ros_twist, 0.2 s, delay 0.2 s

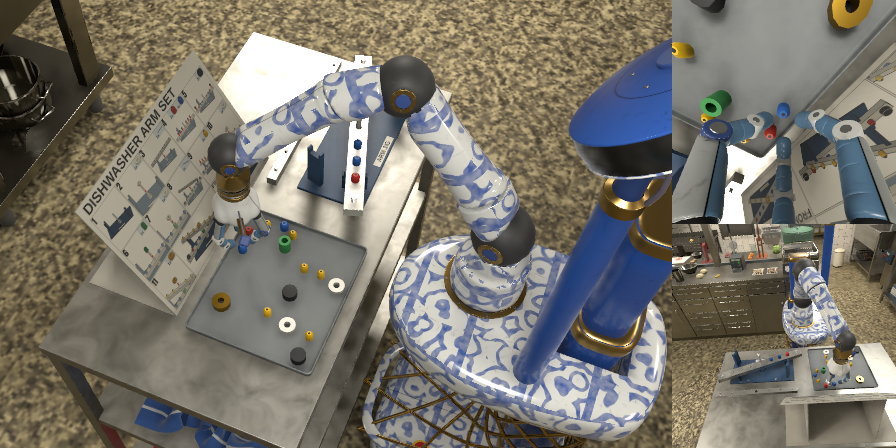R 537 94 53, 0 0 -100, 99 10 0, 28, tips 0 -22 146, 19 11 146, -19 11 147. Base. Camera 82 837 1360, 18 -53 -83, -93 -37 3

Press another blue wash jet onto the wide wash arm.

twist: {linear: {x: -0.002, y: 0.004, z: -0.058}, angular: {x: 0.00, y: 0.00, z: 0.00}}
gripper: {position: 0.023}
thumb: {thumb_x: 0.000, thumb_y: 0.011, thumb_z: 0.000}
index: {index_x: -0.012, index_y: -0.005, index_z: 0.000}
middle: {middle_x: 0.012, middle_y: -0.007, middle_z: 0.004}
cmd_vel: {linear: {x: 0.000, y: 0.000}, angular: {z: 0.00}}
